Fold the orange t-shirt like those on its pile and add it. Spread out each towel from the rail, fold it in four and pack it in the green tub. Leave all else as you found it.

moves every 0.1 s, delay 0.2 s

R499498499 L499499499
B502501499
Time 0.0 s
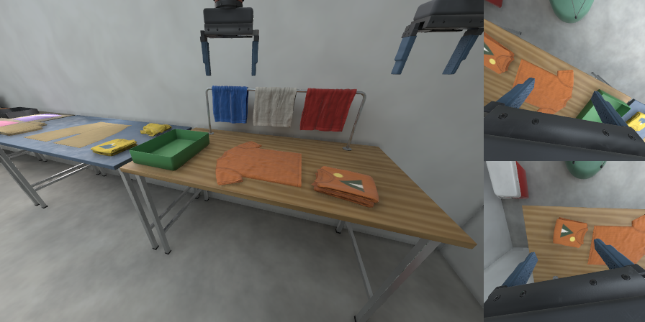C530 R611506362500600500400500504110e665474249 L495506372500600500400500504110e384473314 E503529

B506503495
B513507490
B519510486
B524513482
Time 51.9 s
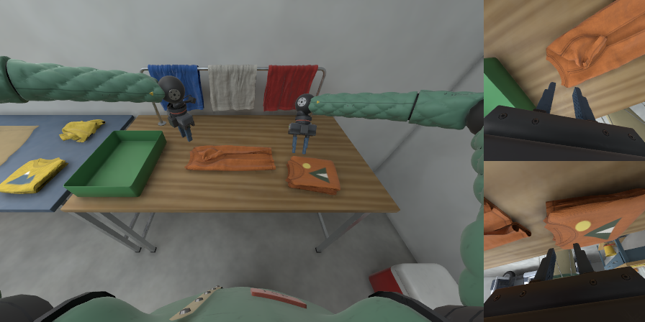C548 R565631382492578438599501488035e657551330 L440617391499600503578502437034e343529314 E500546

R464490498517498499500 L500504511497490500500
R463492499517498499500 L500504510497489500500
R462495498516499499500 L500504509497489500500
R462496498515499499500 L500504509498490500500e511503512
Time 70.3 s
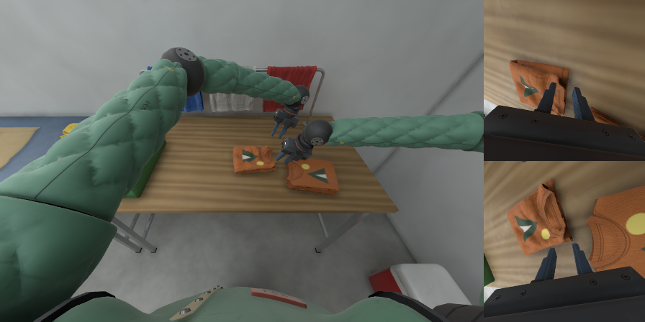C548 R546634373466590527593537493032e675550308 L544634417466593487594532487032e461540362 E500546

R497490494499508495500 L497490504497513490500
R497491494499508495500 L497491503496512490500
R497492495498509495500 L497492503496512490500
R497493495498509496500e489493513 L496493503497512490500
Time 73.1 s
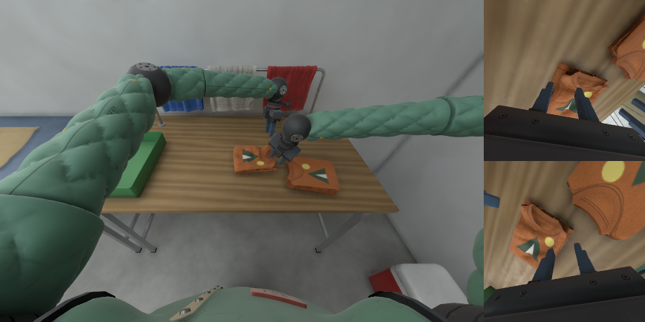C548 R539631371489595528570528435038e663547323 L535631417492597477523479405042e435549363 E500546

R494504502499507502500 L495504495498516498500
R494505502499507502500 L495505495497516497500
R493505502499507503500 L495505495497515497500
R493506503499508503500 L495506495497515497500
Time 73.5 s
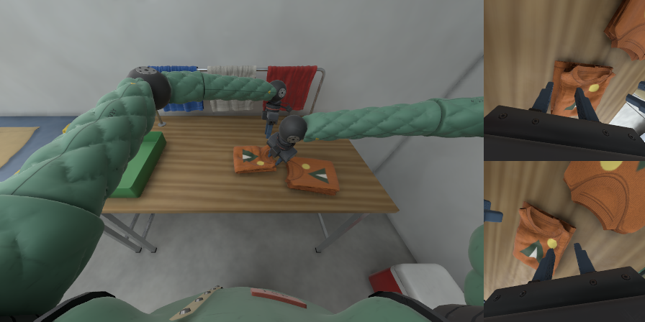C548 R537633373489595529562529427038e661550325 L533633415490596476498475403042e433552363 E500546

R493508504499510503500 L496508495497516497500
R493510504499511503500e493509508 L496510495497515498500
R493511503499510503500 L496511495497514498500
R493510502499508502500 L496510496498512498500
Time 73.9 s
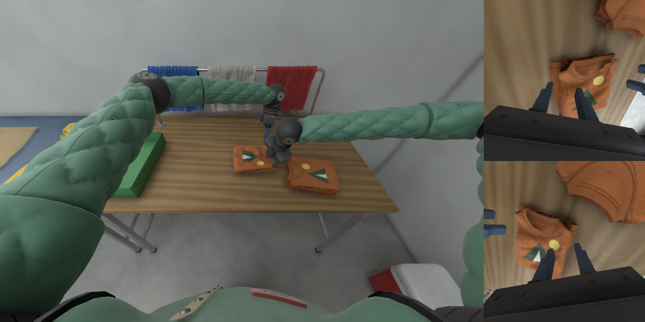C548 R534637374488595528550530419038e659553327 L532637414488596474474471408042e432555363 E500546

R495508502500506502500 L497507497498509498500
R497505501500505501500 L498504497499506499500
R498501500 L499501497500503499500
hold
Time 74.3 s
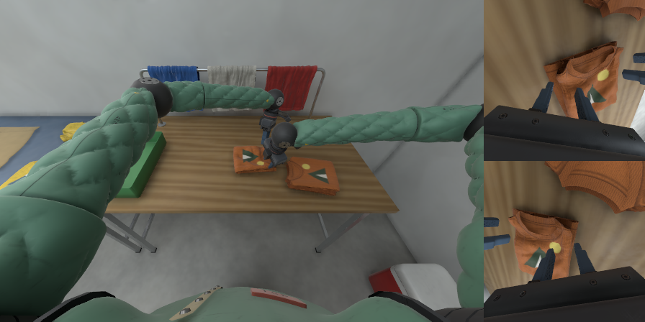C548 R532642376488595529539531413038e656557330 L531642412486595472459469414042e433558363 E500546

L499499499500500500500
hold
R499499499500500500503 L499499500500500500510
R499502499 L499501500
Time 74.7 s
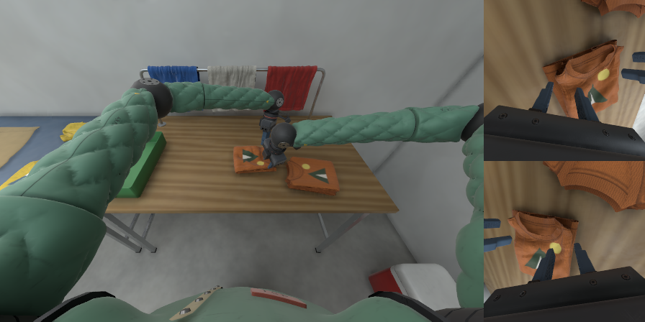C548 R532642376489595528538531413038e656557330 L531643412486595472457469415042e432559363 E500546

R499505499 L499504500
R500508498 L500507501
R500510498 L500509502
R499511499 L499510502
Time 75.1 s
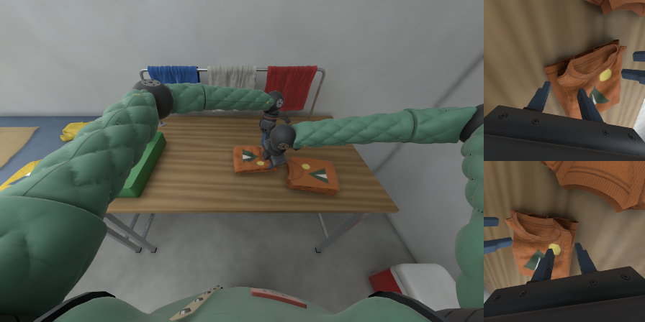C548 R532644376488595528538531413041e655558330 L531644413486595472457469415052e433560363 E500546

R499510499e496507503 L499510502
R499509499e498506502 L499508502
R499508499e498505502 L499506501
R500506499 L499504501
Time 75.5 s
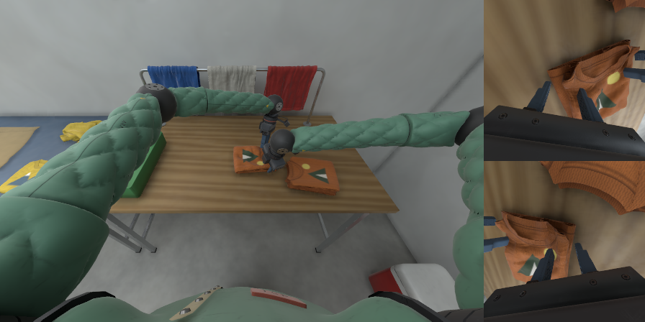C548 R532649376488595528538531413041e655561331 L531649414486595472457469415052e434563363 E500546

R500503499 L500503500
R499501499 L500501499
hold
hold
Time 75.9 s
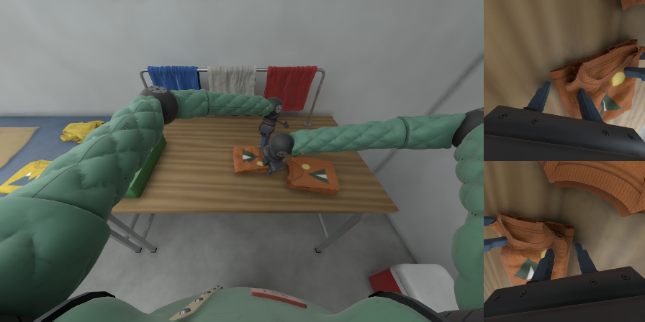C548 R532652376488595528538531413041e655562331 L531652415486595472457469415052e436565363 E500546

hold
R499499499 L499499499
R499500499 L499500499
R499501499 L499501498
L499501498
R499500500 L499501498
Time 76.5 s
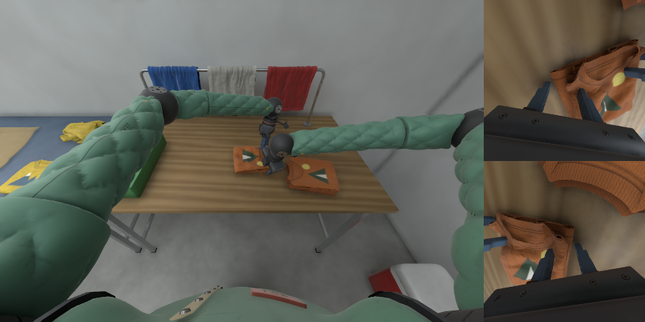C548 R532653376488595528538531413041e655563331 L531652415486595472457469415052e436565363 E500546

R499501500 L498501498
R499501500 L498501498
R499501500
R499501500
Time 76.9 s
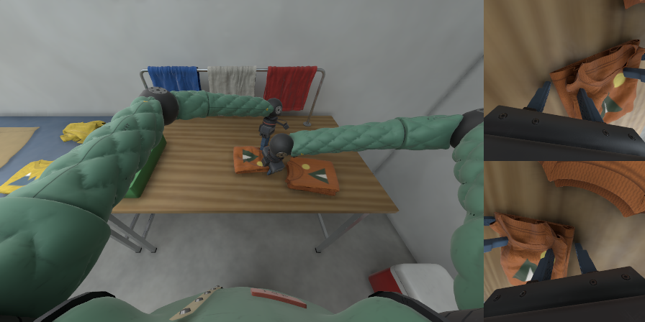C548 R532653376488595528538531413041e654563331 L531653414486595473457469415052e435565363 E500546

hold
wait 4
R498501500501500500492 L498501497499500501492
R498502501 L497502495
R498502502 L496502494
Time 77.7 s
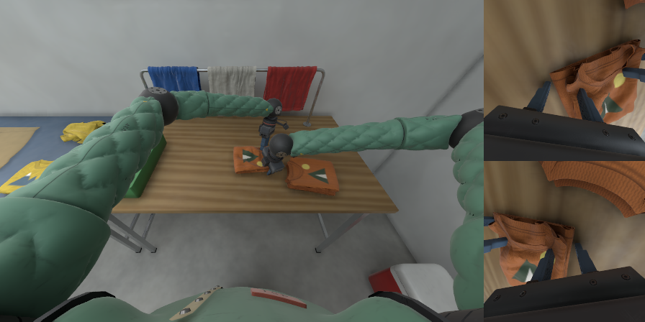C548 R532654377488595528538530413041e654564332 L531653415487595473457470415052e435565363 E500546

R497501503501500500492 L496501494500500500492
L496501494
R498500501500500500492 L496500495499500500492
R498500502 L497500495
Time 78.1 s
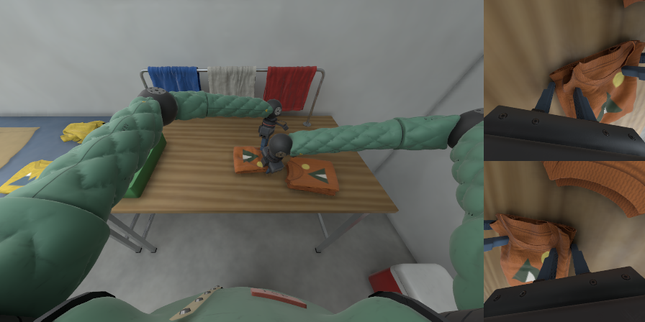C548 R531654377489595528538530413028e653564332 L530654413486595473457470415037e434565363 E500546

R498500501500500501492 L497499495500500500492
R499500500
R500500499500500500495 L499499498500500500492
hold
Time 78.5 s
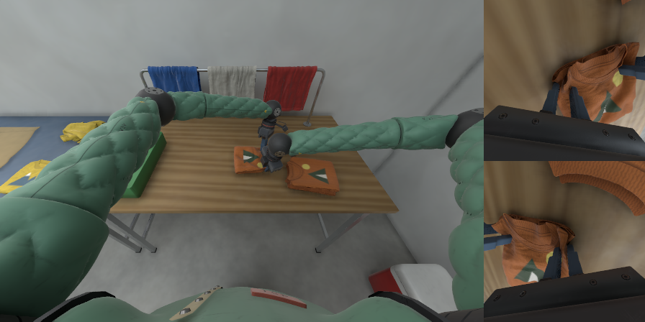C548 R531655378488595528538531413013e653564332 L529654411487595473457470415021e432565363 E500546

R500501499500500499496 L499500499500500500494
L499500499
L499501499500500500497
R500502498
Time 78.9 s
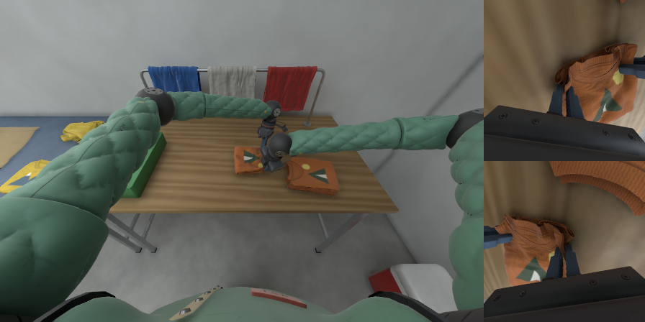C548 R531654379488595529538531413008e653564332 L529654411486595472457469415008e432566363 E500546

R500502498500500500497
hold
L500500499501500500497
hold
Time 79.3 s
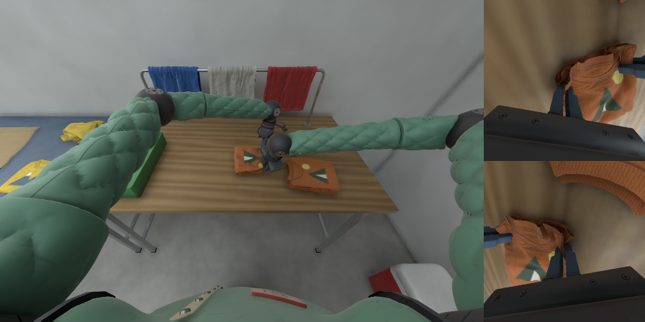C548 R531654379488595529538532413007e654564332 L529654411486595472457469415006e433566363 E500546

hold
hold
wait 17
R499496498 L499496500
R497490498 L498490500
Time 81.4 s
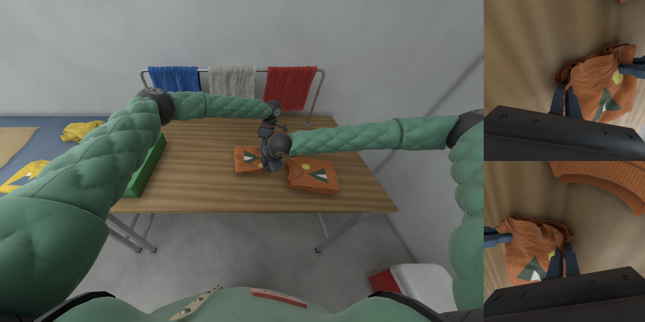C548 R531654379488595529538532413007e654564332 L529654411486595472457469415005e433565363 E500546

R495484498 L497484500
R494479498 L495478499
R493476498e495488505 L494476499
R492476498 L494476499
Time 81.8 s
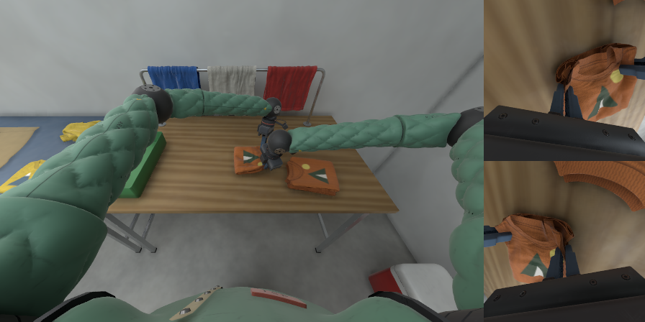C548 R529650378488595529538531413007e653563332 L528650411486595473457469415005e431563362 E500546

R492477498 L493477499
R492478499 L493477500
R493480499 L493480500
R493482499 L493482499
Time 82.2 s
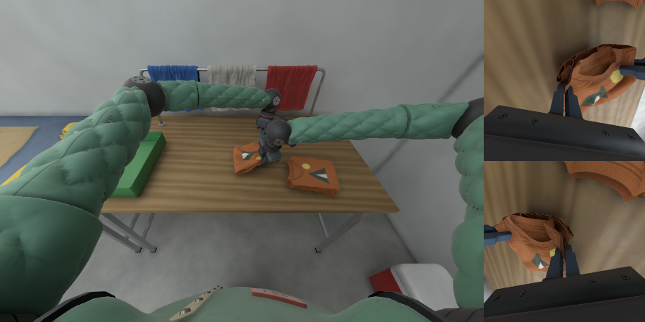C548 R527639378488595529538531413007e652557334 L526639411486595473457470415005e428558363 E500546

R494486498 L494486499
R495490498e495494504 L495490499
Re496496503 L497494499
hold
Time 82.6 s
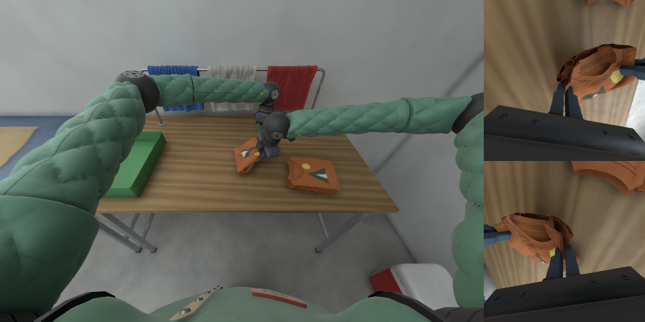C548 R524633378488595529538531413007e651554335 L524633411486595473457469415005e425554362 E500546

R500499499
hold
hold
hold
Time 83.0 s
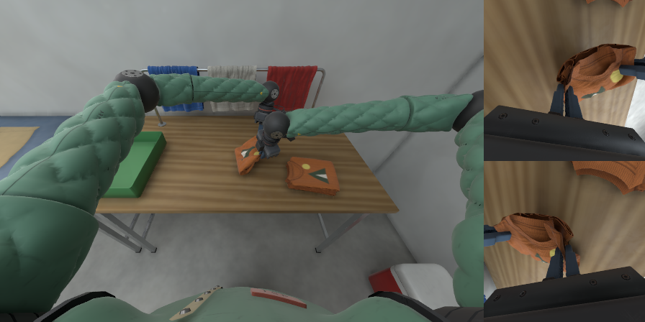C548 R524633378488595529538531413007e650553335 L523633411486595473457469415005e424553362 E500546

hold
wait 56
R499490498500498500500 L498489499500499500500
R500480498500497500500 L497480499500497500500
R501471498500496500500 L497471498500495500500
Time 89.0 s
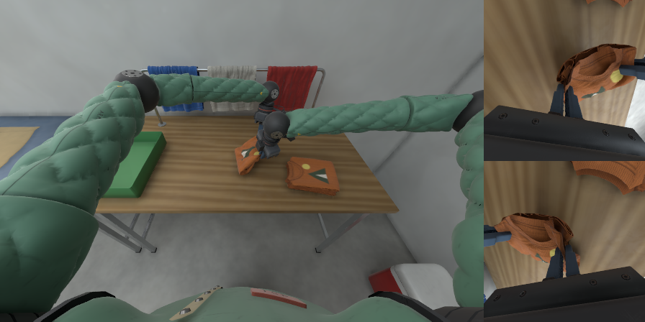C548 R524633378488595529538531413007e650553335 L523633411486595473457469415005e424553362 E500546

R501467497500494500500 L497467497500495500500
R503468497500493500500e507486493 L497467498500495500500
R505471498500493500500 L497471498500493500500
R507475499500492500500 L498475498500491500500
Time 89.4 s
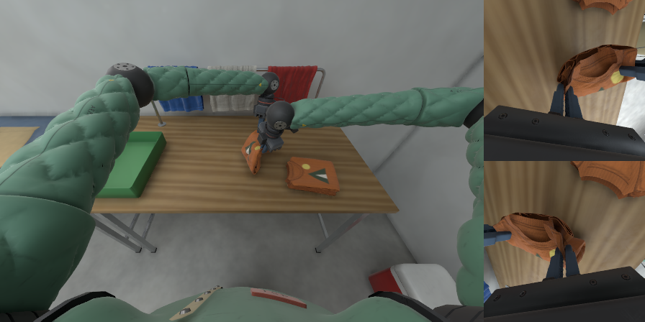C548 R525622377486595528543531415007e653548333 L523622411488595472463469412005e421548361 E500546

R508479499500489500500 L499479497500489500500e500494499
R511482499500486500500 L500482495500487500500e499496499
R515484498500485499497 L500484493500485500500e497498499
R518485498500484499500 L500485492500484500500e496499499
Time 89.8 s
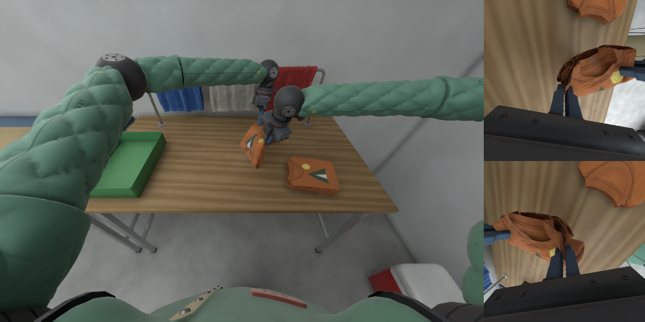C548 R528612377483595526554531422007e657543328 L522611410491595471475470408005e419543361 E500546

R520487498500483500500 L501487491499483500500e497499499
R522489498500483500500 L502489490500483500500
R521491498499484500500 L502491490500484500500
R519493499499483500500 L501493490500484499500
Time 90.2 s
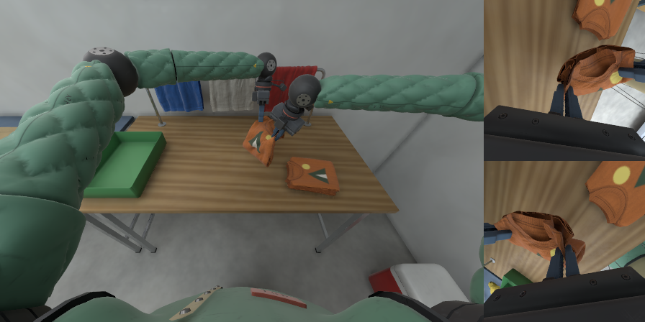C548 R536605377477595521571531437007e665542320 L523605407499595469497469405005e414539359 E500546

R518495500500483500500 L502495490500484499500
R519495501500484499500e510503488 L504495490500483500500
R520495501500483499500e509503489 L505495488500483500500
R520496501500483500500e506503491 L507495487500484500500
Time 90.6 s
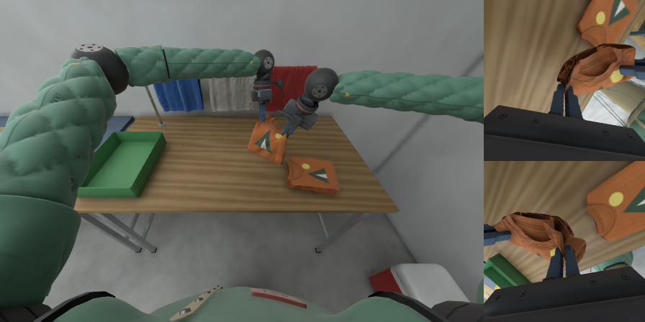C548 R545603378472595514584531456007e672543312 L524603403507595470520469407005e409538358 E500546

R520496501500484500500e507505491 L508496487500484500500
R520496502500483499500 L509497487500483500500
R519497503500483499500 L509497487500483500500
R518498503500483500500 L509498485500483500500
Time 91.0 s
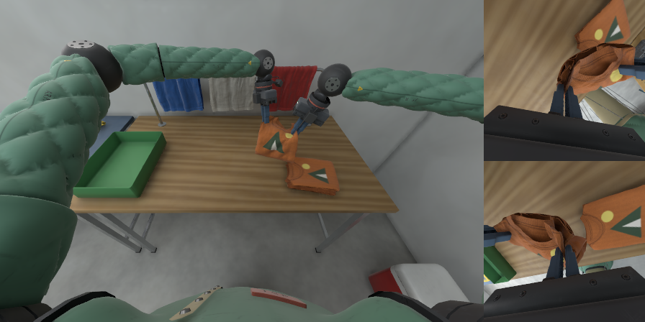C548 R555602379470595507593531478007e677544305 L528602398514595473543469415005e407536357 E500546

R517497503500484500500 L509497486500484500500
R517497503500484499500 L510497486500484500500
R516497502500483499500 L510497485500484500500
R515498502500483500500 L510497485500484500500
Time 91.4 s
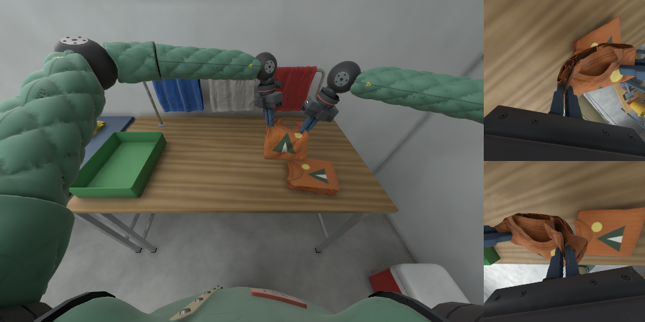C548 R563602381469595499595531502007e679546302 L532602393520595477563469428005e405534356 E500546

R514498502500483500500 L511498485500484499500e506494500
R513498502500483499500e497499505 L512498484500485499500
R513498502500483499500 L512498484500485500500
R513497502501484500500 L512498483500485500500
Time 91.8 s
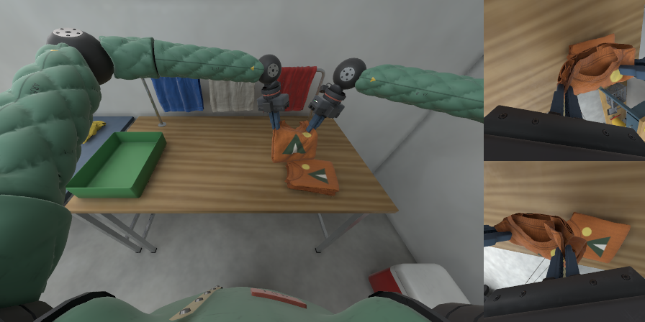C548 R570601383470595491592531526006e679548301 L538601386526595483578469446005e405529356 E500546

R513498502500483500500 L513498483500485500500
R513498502500483499500 L514499483500486500500
R511499502500484499500 L514499482500486500500
R510499502500484500500 L514498483500485500500
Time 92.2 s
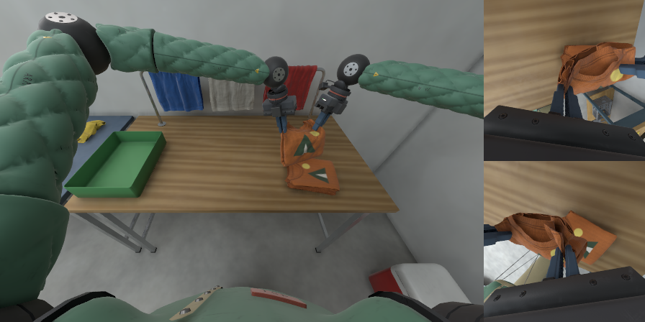C548 R577600384473595484582531548006e679546302 L544600380529595489588469465005e407523355 E500546

R509498502500483500500 L514498483499485500500
R508498501501483499500 L515498483500486500500
R507498501501484499500 L515498484500485500500e522487501
R505498500500484500500 L514498485500485500500e523486500
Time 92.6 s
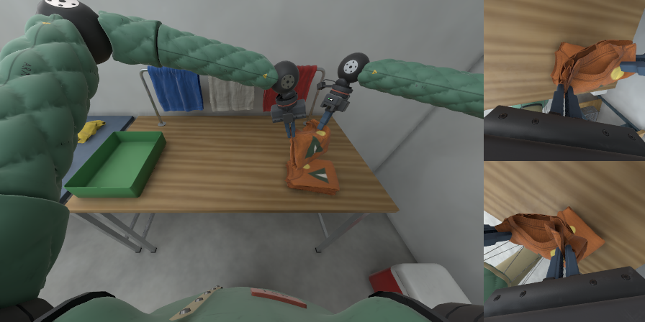C548 R581600386478595478568531566006e678547303 L551601373531595495594469485005e413517355 E500546

R503498499500483500500 L515498485500486500500
R502499499500483500500 L515499486500486500500
R502499499500483499500 L515499486500486500500
R501500499500484499500e492499512 L514500486500486500500
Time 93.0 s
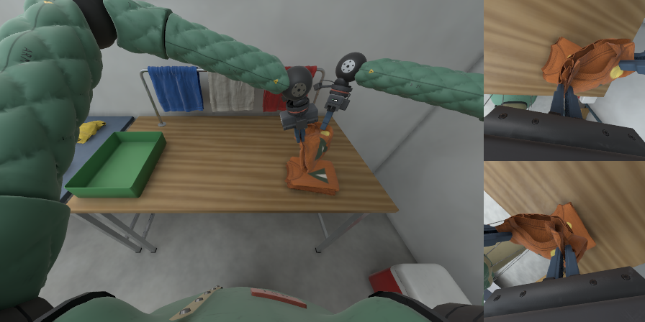C548 R584601386484595474549531581006e676548306 L558601367531595502595469506005e421509354 E500546

R501500498500483500500 L515500486500486500500
R501500498500483500500 L516500487500486500500
R501501498501484500500 L516501487500486500500
R500501498501484500500 L516502488500486499500
